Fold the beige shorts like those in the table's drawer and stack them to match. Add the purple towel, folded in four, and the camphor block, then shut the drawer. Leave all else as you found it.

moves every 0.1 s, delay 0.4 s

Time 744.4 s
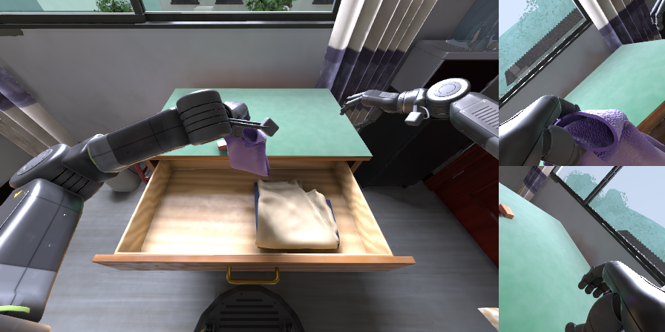C549 R589586377478591535434460564054t515513624i521581625m504581625r487582621l473584610e621552270 L490578344504595530484531406005t519457621i527437626m505438626r487443623l472443609e409564294 E500539

L484530505499493500500
L487527504499495500500
L490523503499496500500
L493518502500497500500e497506496
L496512500500498500500
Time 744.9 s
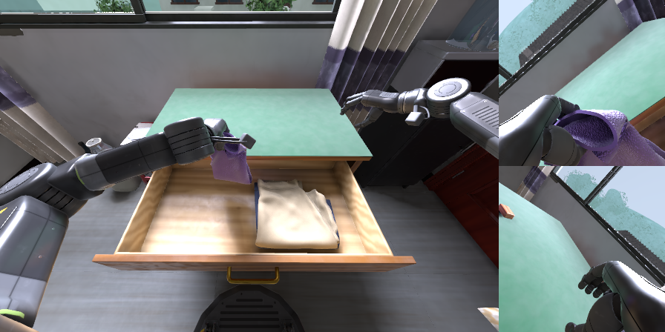C549 R589586377478591535434460564054t515513624i521581625m504581625r487582621l473584610e621552270 L477591344501596529499529404005t518457621i527437626m504438626r487443623l472443609e401571288 E500539

hold
hold
hold
hold
hold
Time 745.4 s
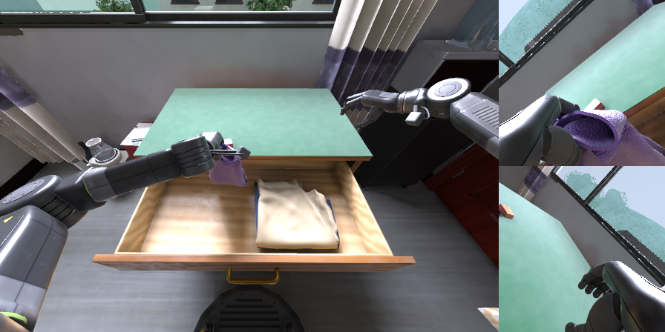C549 R589586377478591534434460564054t515513624i521581625m504581625r487582621l473584610e621552270 L472602346498596528505528404005t518457621i527437626m504438626r487443623l472443609e399576286 E500539

hold
L500498500
hold
hold
hold
